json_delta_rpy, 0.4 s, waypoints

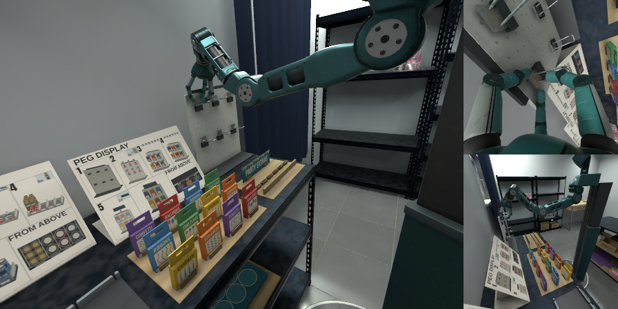R 684 251 365, 31 18 -93, -85 50 -19, 36, tips 0 -28 153, 16 9 149, -27 16 153. Base. Camera -236 462 462, 88 -31 -37, -37 -92 -11

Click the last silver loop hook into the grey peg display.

{"arm": {"position": {"x": 2.9, "y": 3.0, "z": 11.1}, "rotation": {"roll": 2.9, "pitch": -4.6, "yaw": -0.7}, "grip": 0.09, "thumb": {"thumb_x": 0.0, "thumb_y": 13.8, "thumb_z": 0.0}, "index": {"index_x": -3.7, "index_y": -2.2, "index_z": 4.0}, "middle": {"middle_x": 14.2, "middle_y": -8.2, "middle_z": 0.1}}}
